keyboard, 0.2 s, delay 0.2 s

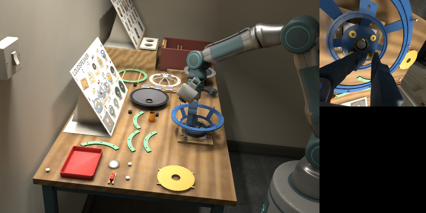R 177 692 1123, -4 93 -35, -14 -36 -92, 16. Base. Camera 762, 4 49 87, 100 -8 0

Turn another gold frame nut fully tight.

> a1 f5 s1
